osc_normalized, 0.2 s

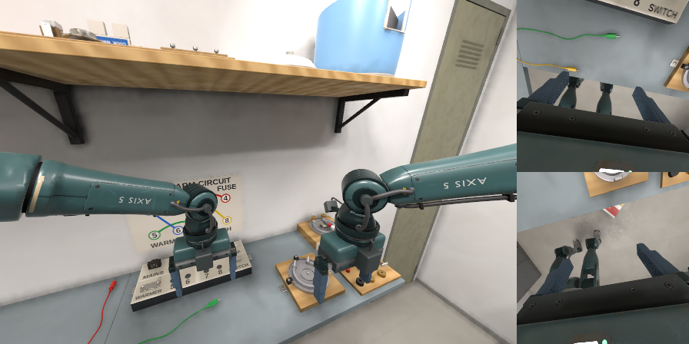R 305 -287 1128, 0 0 -100, 0 -100 0, 110. L 449 -26 1085, 0 0 -100, 0 -100 0, 110. Base. Head -20 18. Camera 118 -34 1454, 89 -33 -31, -35 -94 0

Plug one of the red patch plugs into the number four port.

[0.000, 0.000, 0.000, 0.000, 0.000, 0.000, -1.00, 0.000, 0.000, 0.000, 0.000, 0.000, 0.000, -1.00, 0.082, -0.079, 0.000, 0.000, 0.000]
